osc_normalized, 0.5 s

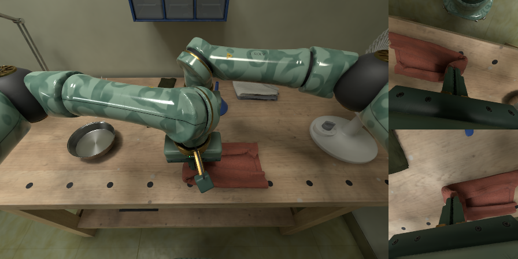R 476 -9 989, 2 0 -100, 0 -100 0, 3. L 348 -2 991, 12 -5 -99, 0 100 -6, 2. Base. Head 0 50. Camera 140 1 1378, 64 0 -77, 0 -100 0

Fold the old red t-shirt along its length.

[0.000, -0.004, 0.000, 0.000, 0.000, 0.000, 1.00, -0.002, -0.007, 0.004, 0.007, 0.000, 0.000, 1.00, 0.000, -0.411, -0.002, 0.000, 0.000]
